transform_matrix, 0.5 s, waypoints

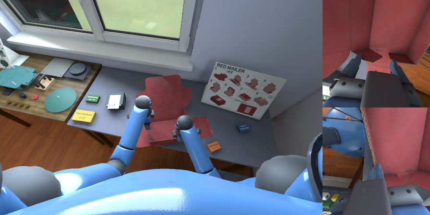R 346 -119 69, 0 1 -100, 100 9 0, 2. L 455 69 97, 3 0 -100, -100 -8 -3, 84. Base. Head -2 59. Camera 94 -2 867, 51 -2 -86, -4 -100 0
right matrix: -0.090 0.996 -0.004 0.346 0.996 0.090 0.010 -0.119 0.010 -0.003 -1.000 0.069; gripper: 0.002
left matrix: 0.085 -0.996 0.032 0.455 -0.996 -0.085 -0.003 0.069 0.006 -0.031 -0.999 0.097; gripper: 0.084
base: 0.000 0.000 0.000
head: -0.040 1.035

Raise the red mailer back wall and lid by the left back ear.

right matrix: -0.075 0.997 0.001 0.347 0.997 0.075 0.005 -0.119 0.005 0.002 -1.000 0.057; gripper: 0.000
left matrix: 0.083 -0.996 -0.016 0.413 -0.997 -0.083 -0.001 0.066 -0.001 0.016 -1.000 0.082; gripper: 0.072
